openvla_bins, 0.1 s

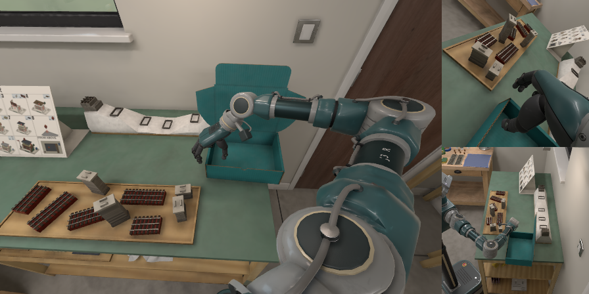R -31 38 623, 1 71 71, -99 9 -8, 68, tips 15 5 124, 23 88 125, 6 88 125, -10 41 66, -21 40 59. Base. Head -42 46. Camera 606, 0 -69 -72

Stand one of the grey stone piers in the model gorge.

115 137 117 123 127 126 181 128 128 128 128 128 128 128 128 128 128 128 128 128 128 128 128 128 128 128 128
